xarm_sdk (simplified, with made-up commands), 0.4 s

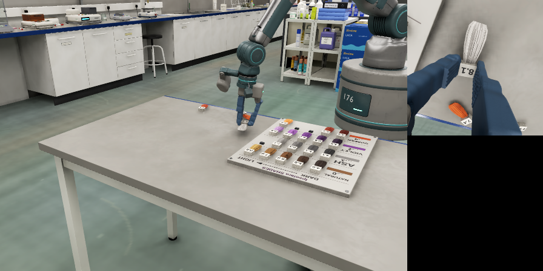R 643 -71 35, 7 -6 -100, 72 -69 9, 25. Base. Camera 1277 928 478, -40 -83 -39, -90 43 0
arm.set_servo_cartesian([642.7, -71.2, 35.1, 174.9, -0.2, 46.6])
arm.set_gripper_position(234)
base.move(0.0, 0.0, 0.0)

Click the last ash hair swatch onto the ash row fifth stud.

arm.set_servo_cartesian([644.1, -48.3, 64.2, 175.0, -0.4, 68.6])
arm.set_gripper_position(0)
